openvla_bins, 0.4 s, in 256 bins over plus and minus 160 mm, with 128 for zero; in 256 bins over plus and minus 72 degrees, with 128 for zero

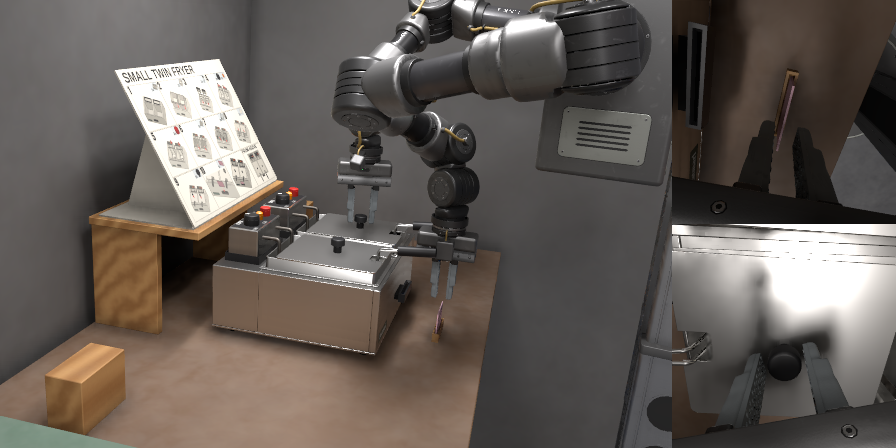R 53 -16 1492, -6 96 29, -100 -6 -1, 33. L 206 131 1366, -6 96 28, 96 13 -24, 18. Base. Camera 1378, 6 -96 -29

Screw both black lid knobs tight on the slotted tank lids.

128 128 128 130 92 117 78 128 130 128 128 128 128 41 128 128 128
